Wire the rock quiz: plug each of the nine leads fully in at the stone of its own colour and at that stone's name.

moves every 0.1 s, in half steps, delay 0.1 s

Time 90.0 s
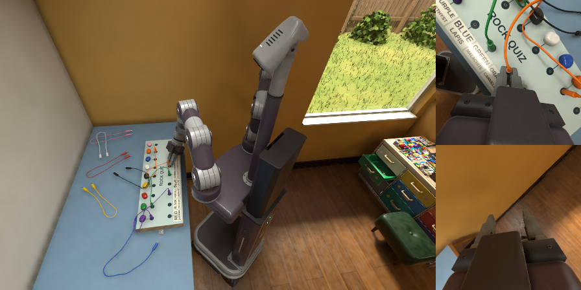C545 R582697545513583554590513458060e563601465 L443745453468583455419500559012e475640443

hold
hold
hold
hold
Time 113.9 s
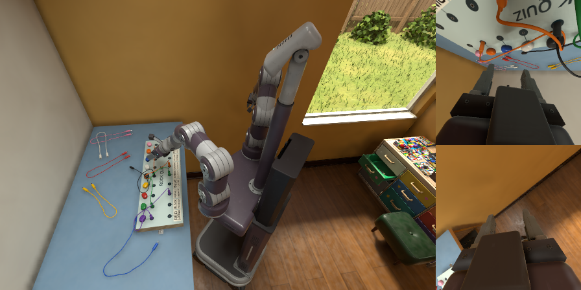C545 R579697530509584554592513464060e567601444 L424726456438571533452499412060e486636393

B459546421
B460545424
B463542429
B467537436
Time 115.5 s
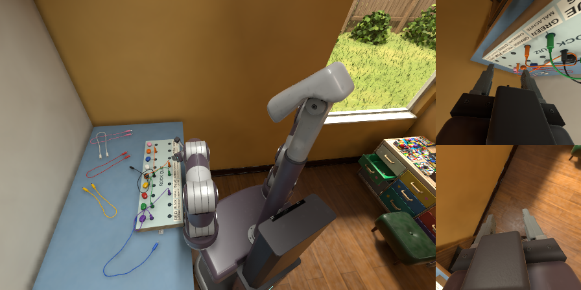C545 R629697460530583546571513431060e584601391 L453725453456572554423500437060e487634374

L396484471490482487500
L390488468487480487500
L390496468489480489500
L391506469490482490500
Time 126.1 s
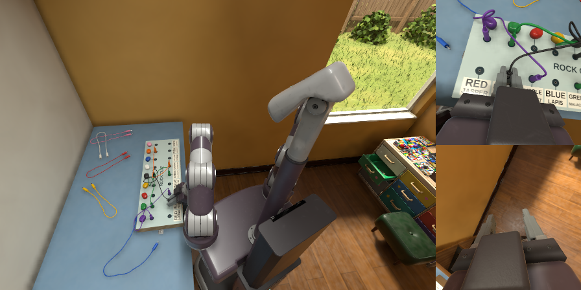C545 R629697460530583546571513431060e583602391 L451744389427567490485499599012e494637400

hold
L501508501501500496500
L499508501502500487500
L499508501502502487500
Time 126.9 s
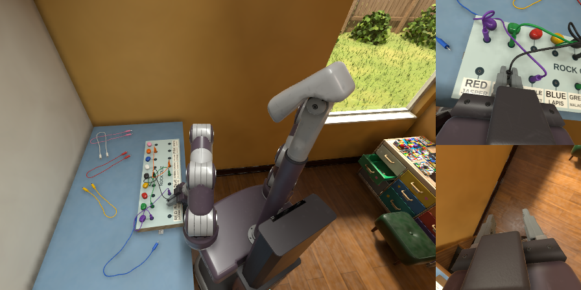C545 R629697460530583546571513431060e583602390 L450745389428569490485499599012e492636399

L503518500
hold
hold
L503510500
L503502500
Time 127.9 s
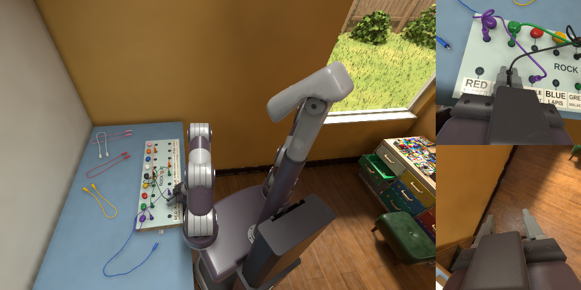C545 R628696460530583546571513431060e583602390 L450745389430571490485499599012e491635398

hold
hold
L501500499501500499500
L503496500
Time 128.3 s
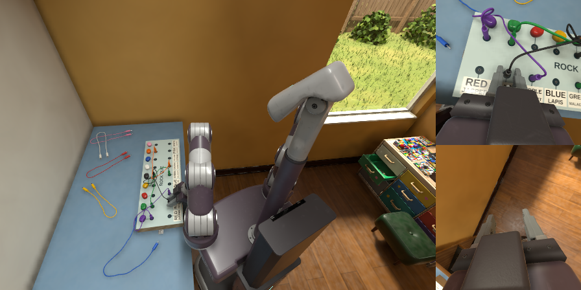C545 R629697460530583546571513431060e583602390 L451745389431572490485499599025e491634398

L516474502
L531448503501500499500
L537418500506496492500
L530402490513490482503
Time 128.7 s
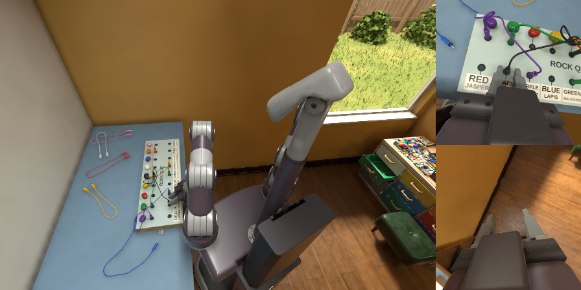C545 R629697461530583546571513431060e583602390 L455737390432573491485498599025e495623390

L509420469524480468500
L488454448533474454511
L477484433536472448500
L475500432537472449509
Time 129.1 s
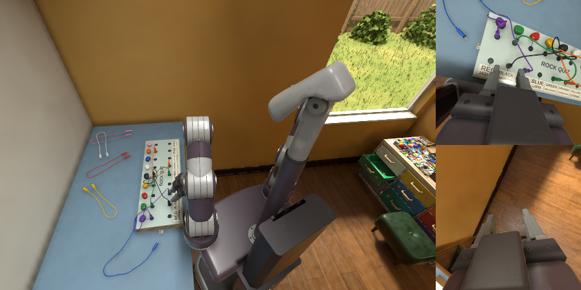C545 R629697460530584546571513431060e583602390 L456723383454589499469486594039e485604363

L479506436533474456500
L481504443527478462506
L484504452524480468500e469502452
R500500500 L482504459522482471507e456502470
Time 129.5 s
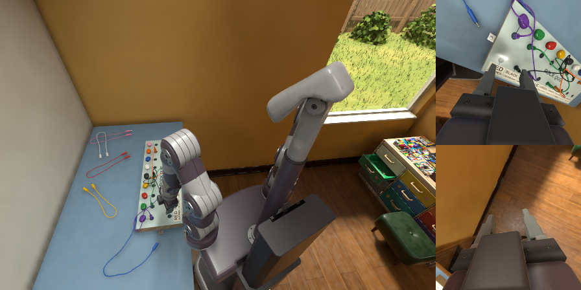C545 R629697460530583546571513431060e583602390 L452724370483597515449478583054e479603345

L478504455524480468500
L475502443529478461500
L472502432534474452500
L471506425537470447500
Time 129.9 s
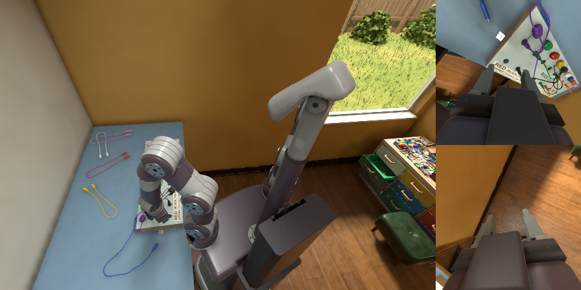C545 R628697461530584546571513431060e584601391 L448725360505594534431479570061e462605335

L472524421539470445500
L474544425537470447500
L481556440532476455500
L486558460523482466500
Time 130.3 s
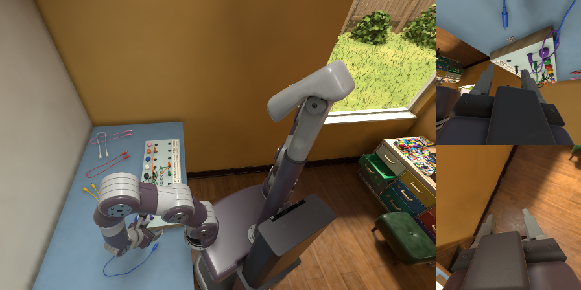C545 R628696460530583546571513431060e584601391 L442731344528574562413492549061e440624312

L493556482513488479500
L497548494504494490500
L500530500
hold
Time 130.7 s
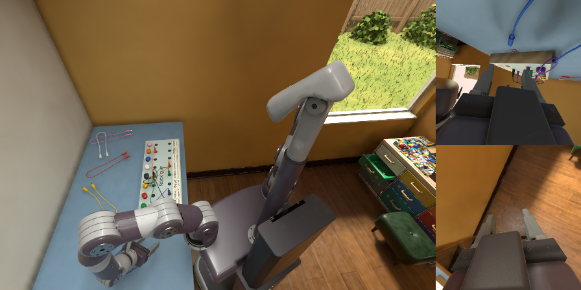C545 R628696460530583547571513431060e584601391 L441741340533563570409500542061e433638304

hold
hold
hold
hold
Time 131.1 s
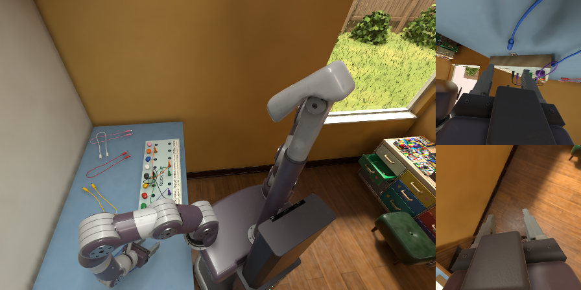C545 R628696460530583547571513431060e584601391 L440742340532564570409500542061e433638305

L500500503
hold
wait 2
L503520500500500500468
L506540500
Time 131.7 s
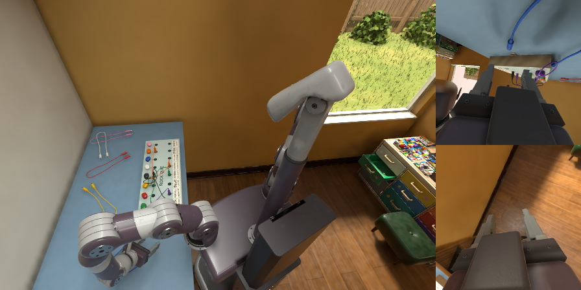C545 R628696460530583547571513431060e584601391 L440742340532564570409500542061e432639305

L506552500500498500500
L503550500
L503540500
L501526501
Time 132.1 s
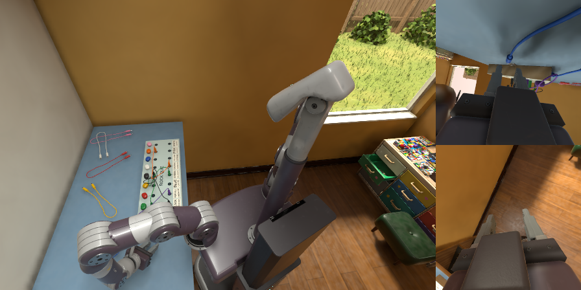C545 R628696460530583547571513431060e584601391 L441753340532564570409500541029e429649302

L501518501
L501512501
L501508499
L500506500
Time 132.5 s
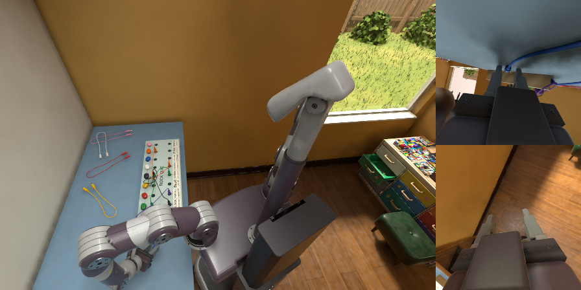C545 R628696460530583547571513431060e584601391 L441757340532564570409500541029e428651302

hold
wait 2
L500508500
L500510500
hold
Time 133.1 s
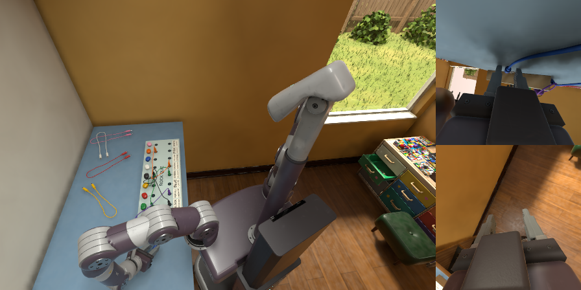C545 R629697460530583546571513431060e584601391 L441757340532563571409500541029e428652302

hold
hold
L500510500496500501471
L500508500
hold
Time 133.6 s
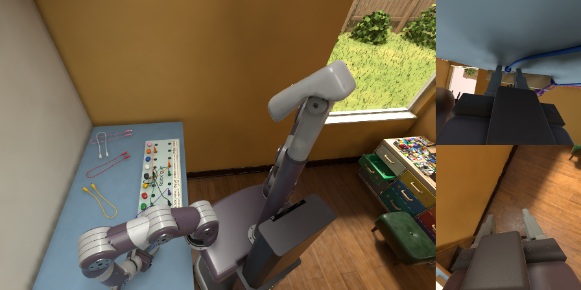C545 R629697460530583546571513431060e584601391 L441757340532563570409500541014e428652302

L503508503499500501500
hold
hold
hold
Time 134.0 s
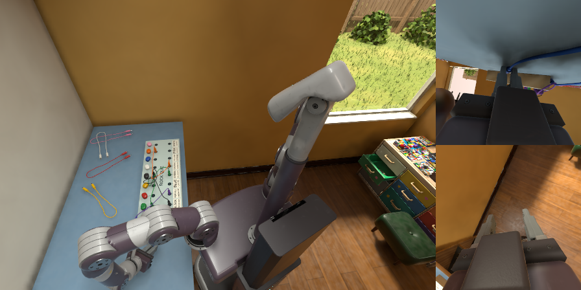C545 R628697460530583547571513431060e584601391 L441757340531564571409499541011e428652302

hold
L503476503
L500442506497502503500
L494408517493506507500
L490394530490510513500
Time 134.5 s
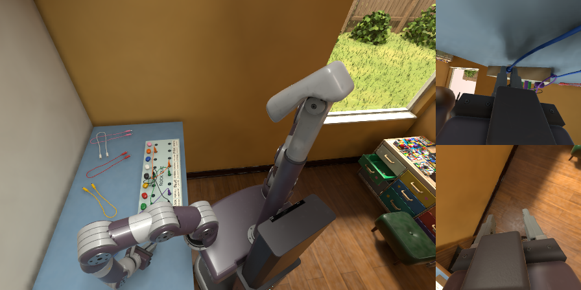C545 R628696460530583547571513431060e584601391 L440746341531567568410498543011e432640306

L483396548486512520500
L475406566484514524500
L469424583480518528500
L464442594477520531500
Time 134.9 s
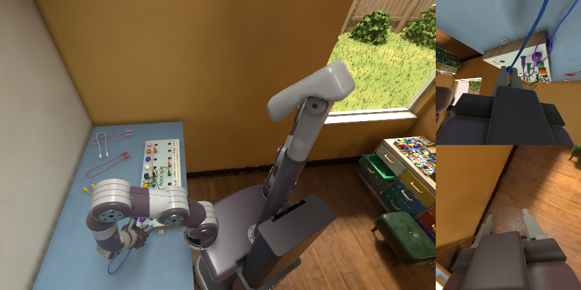C545 R628696460530583547571513431060e584601391 L436727354525580555416490553011e444617326

L461458603477520534500
L459470607476520535500
L459480610474520537500
L459484610474522537500
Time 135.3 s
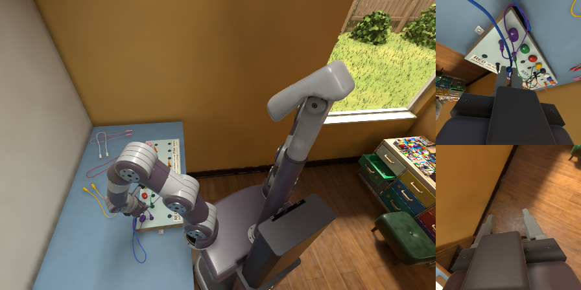C545 R628697460530583547571513431060e584601391 L427721376510593536428482567011e455608345

L462488604476520535500
L465488596478518532500
L471488587481518530500
L474490582483516528500
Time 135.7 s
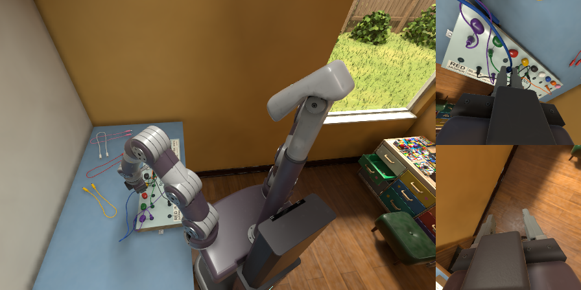C545 R628697460530583546571513431060e584601391 L420719396492598519443480580011e460609359

L479490579481516530500
L488490573478516529500
L511494565477518531500
L535500553478518532500
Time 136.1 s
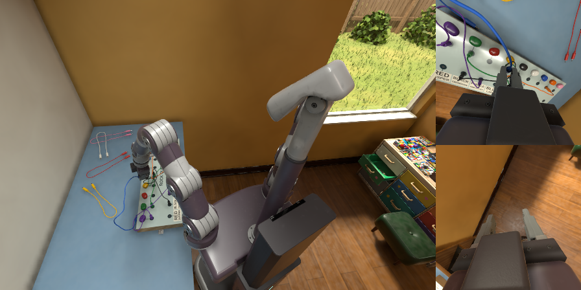C545 R628697460530583546571513431060e584601391 L419717412474596506457483589011e464612371

L565504537477520534500
L585506526476520535500
L597512522474522537500
L599524521473522538500
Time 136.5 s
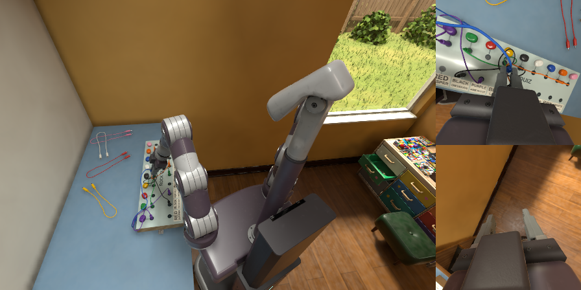C545 R629697460530583546571513431060e584601391 L435719419451587495475491596011e478615382

L575554516478518532500
L547580510487512521500
L520580503493506510500
L504560499
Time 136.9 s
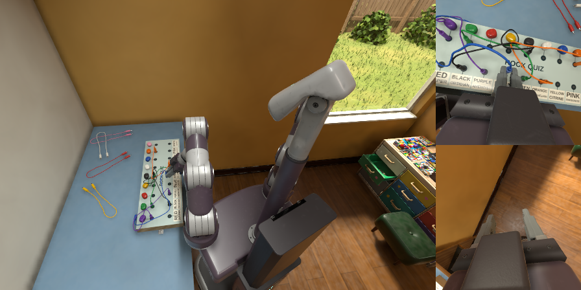C545 R629697461530583546571513431060e584601391 L447733422436576490485500599011e488628396

L500532497
hold
hold
hold
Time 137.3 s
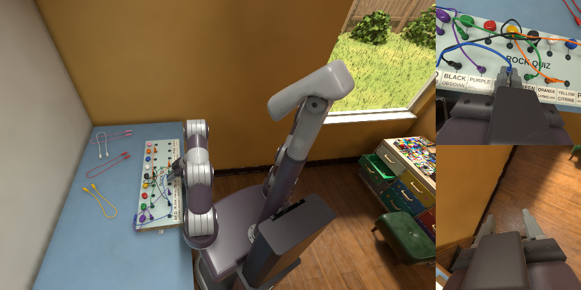C545 R628697461530583546571513431060e584601391 L447737422436576491485500599011e488631398

hold
hold
L499498496
hold
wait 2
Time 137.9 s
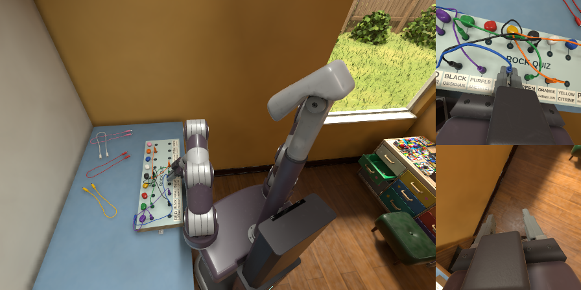C545 R629697461530583546571513431060e584601391 L447737421436576491485500599011e488631397

L501510496500500497500
L504520496500500494500
L504520496
L500514497
L500510497
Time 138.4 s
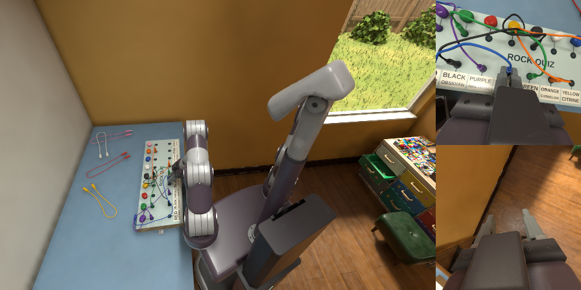C545 R628697461530583546571513431060e584601391 L448741421438578490485500599011e487633399

L500510497
L501510499501502499500
L499512499
L499514499
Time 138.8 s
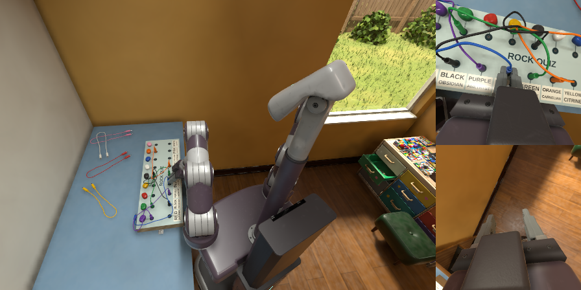C545 R629697460530583546571513431060e584601391 L448742421437577491485500599011e488634399

hold
hold
L499504499
L499498499
L500496500
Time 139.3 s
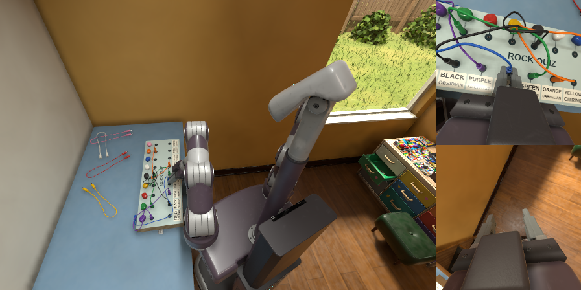C545 R629697460530583546571513431060e584601391 L448742421438578491485500599011e487633399

L503496500
L503500500
L501506499
L500510497
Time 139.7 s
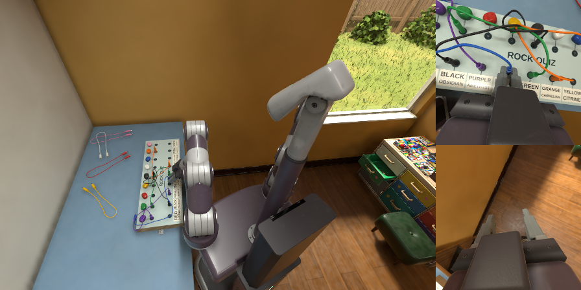C545 R629697461530583546571513431060e584601391 L448742421438578491485500599011e487633399

L500510497
hold
hold
hold
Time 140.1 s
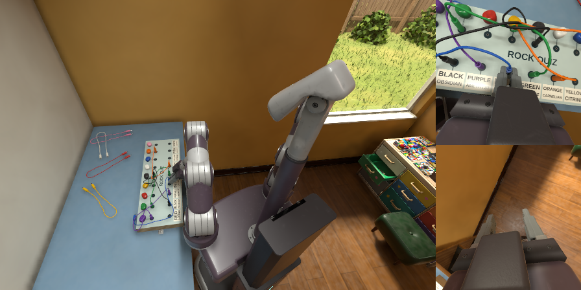C545 R629697460530583546571513431060e584601391 L448743421438578491486500599011e488634400

L499512499
L499522499
L499524499
L499526499
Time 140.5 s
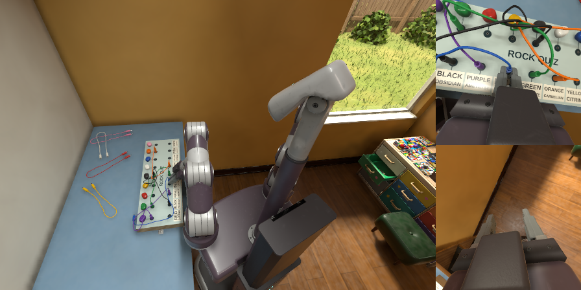C545 R629697460530583546571513431060e584601391 L448744421437577491485500599011e488636401

L497524500
hold
hold
L499518499500500494500
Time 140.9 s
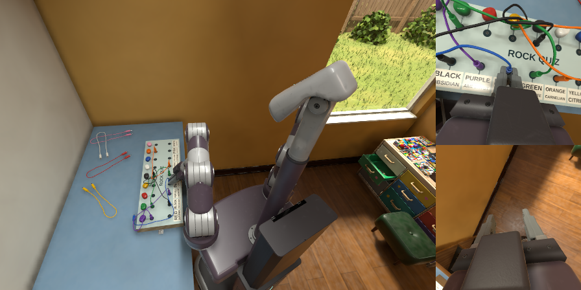C545 R629697460530583547571514431060e584601391 L448745421436577491485499599012e488637401

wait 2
L499508499
L499500499
L499498499
hold
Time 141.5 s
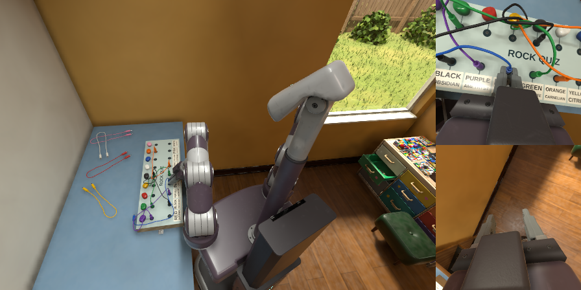C545 R628697461530583546571513431060e584601391 L448745421438578491485500599012e487636400

hold
L499498499500500500514
hold
hold
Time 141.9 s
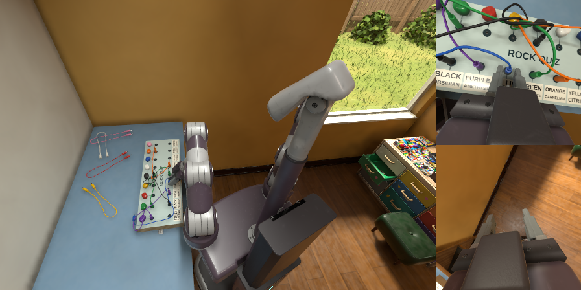C545 R629697461530583546571513431060e584601391 L448745421438578491485500599026e487636401

hold
L503494497503500500500
L517472500508504500500
Re500502500 L528444503514506500500e523444472
L525414503524494496500
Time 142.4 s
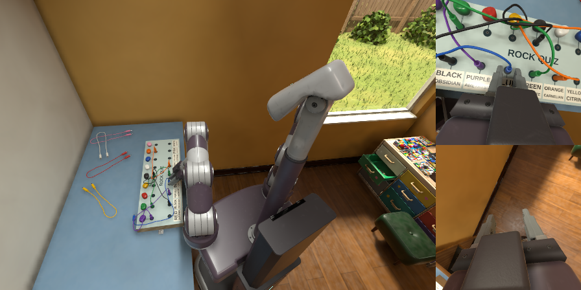C545 R628697461530583546571513431060e584601391 L449743422438578493486498599026e488634399

L508402500531476486500
L475422497530456473500
L443454497526444463504
L419480498526438458500
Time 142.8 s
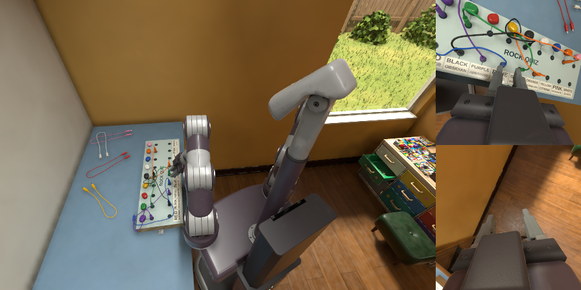C545 R629697460530583546571513431060e584601391 L450724422449586500465480591026e484616385

L408492498529438458508
L401498496532440461500
L400500495534442464507
L400502495541446468500
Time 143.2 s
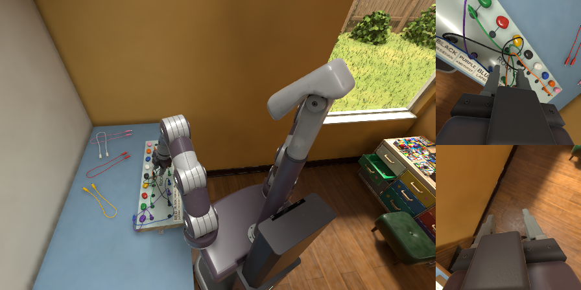C545 R628697461530583546571513431060e584601391 L430723422477597503424480562044e465616379

L401502496546450475506
L407504496544454482500
L417504498544460488505
L428506498540466495500
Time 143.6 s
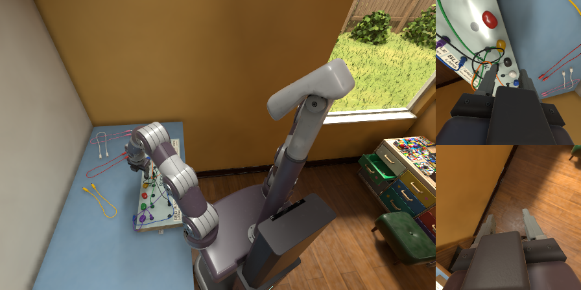C545 R628697460530583546571513431060e584601391 L409724421489596527405482525055e451620372

L434508498535470499504
L441514499531474500500
L442516498531474500500
L435516499533472502500
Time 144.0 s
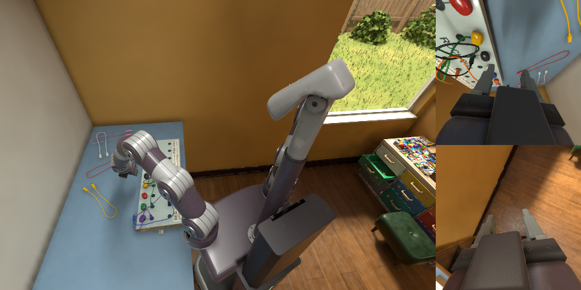C545 R628697460530583546571513431060e584601391 L394726421483587547402480500059e443626367

L424518499534468503500e463548485
L404522499538460502500e453562487
L384524499540454500500
L371522497540452500500
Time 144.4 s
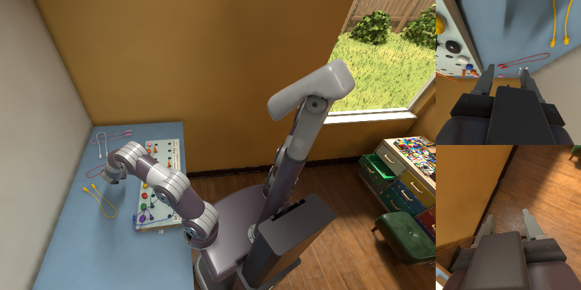C545 R628697460530583546571513431060e583602390 L376731420468573560406484470059e434639364

L371520497534452500500
L377522497530452499500
L388524500524456499500
L422530501516468499500
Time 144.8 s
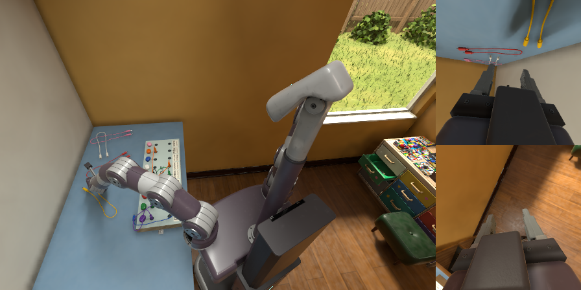C545 R628697460530583546571513431060e583602390 L349736419448559561422496438059e425657363

L459534504509480497500
L486522506
L500508506
hold
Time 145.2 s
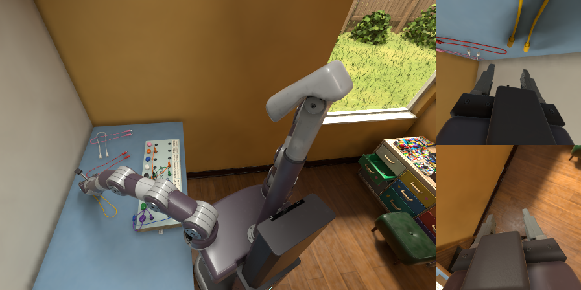C545 R628697460530583546571513431060e583602390 L339741419441557557430500428059e423665364

hold
hold
hold
L504498501
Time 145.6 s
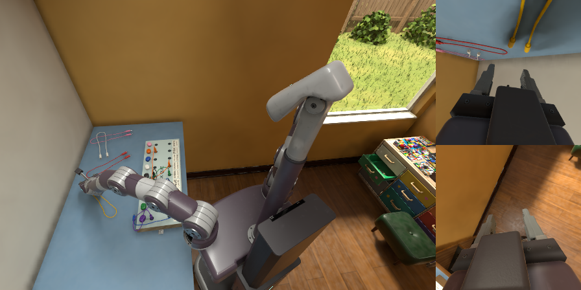C545 R628697460530583546571513431060e583602390 L340741419441557557430500428059e423665365

L506498503
hold
hold
hold
L503518497500502500469
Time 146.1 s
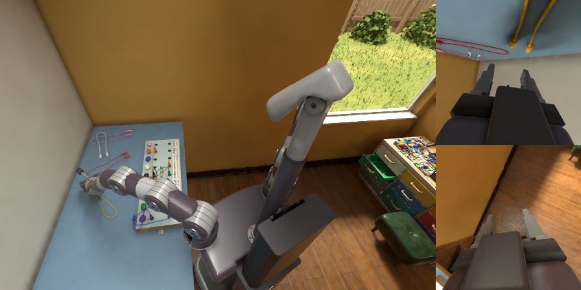C545 R628697460530583546571513431060e583602390 L340741420441557557430500428059e424665365

L501540496
L501552496500502500500
L500548497500502500500
L501538499
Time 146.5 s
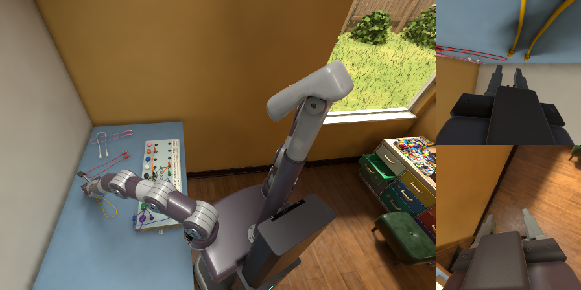C545 R628697460530583546571513431060e583602390 L340750419442557558429500429028e423673365

L501524499
L503516500
L503510500
L503508500
